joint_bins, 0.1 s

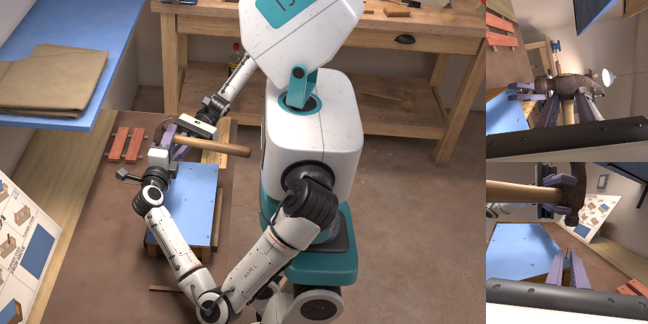R joints 67 82 -110 124 41 22 -164, 402 -144 945, 51 84 -19, 86 -52 0, 14. L joints 33 21 -45 105 109 -48 30, 385 -132 1056, -9 -100 0, 0 1 100, 31. Torso joints 370. Base. Camera 216 1003 1974, -2 -75 -66, -100 -3 6

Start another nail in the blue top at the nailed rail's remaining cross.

130 133 126 129 121 130 134 27 128 128 128 128 128 128 128 0 128 128 128 128
